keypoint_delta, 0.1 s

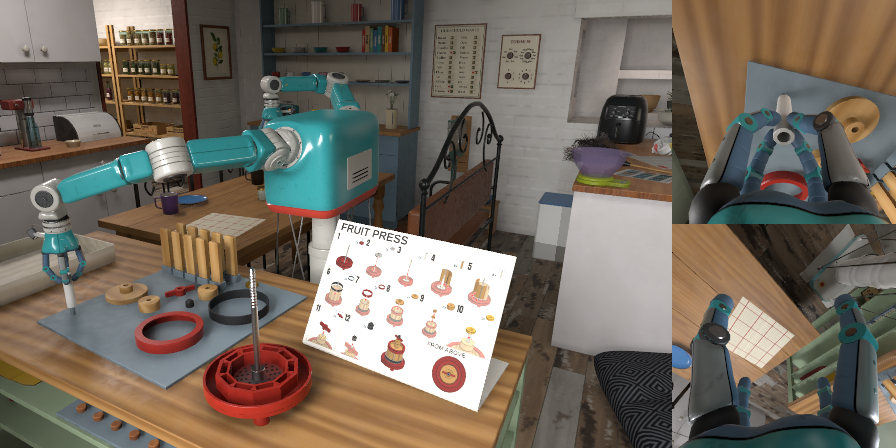R -260 314 2090, 0 100 0, -45 0 -89, 126, tips 0 -73 123, 72 0 123, 0 72 123, -72 0 123. L -676 522 1154, -1 100 0, -42 0 91, 16, tips 0 14 123, 14 0 123, 0 -15 123, -15 0 122. Base. Camera 632, 0 31 95, 100 0 0

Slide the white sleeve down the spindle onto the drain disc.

R500500500 L502461500506499488494499514t500492496i486500493m500514493r512500493 B500500500
